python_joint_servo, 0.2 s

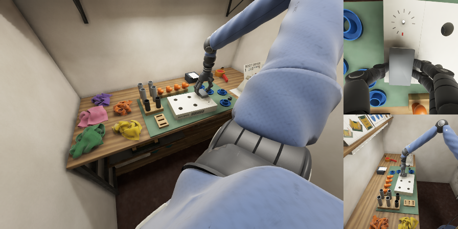R joints -8 125 -30 103 -45 26 44, 490 -823 100, -1 2 -100, 46 89 1, 52, tips 0 -37 176, 15 37 178, -15 37 178. Torso joints 610. Base. Head -46 44. Camera 110 -69 629, 50 -51 -70, -72 -70 0
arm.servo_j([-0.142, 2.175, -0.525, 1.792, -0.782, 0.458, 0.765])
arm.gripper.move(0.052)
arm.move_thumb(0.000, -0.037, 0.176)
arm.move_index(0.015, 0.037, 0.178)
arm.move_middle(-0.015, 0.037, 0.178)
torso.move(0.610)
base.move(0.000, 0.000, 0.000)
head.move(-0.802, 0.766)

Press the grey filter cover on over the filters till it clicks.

arm.servo_j([-0.142, 2.174, -0.525, 1.792, -0.781, 0.457, 0.765])
arm.gripper.move(0.037)
arm.move_thumb(0.000, -0.011, 0.168)
arm.move_index(0.015, 0.015, 0.172)
arm.move_middle(-0.015, 0.016, 0.173)
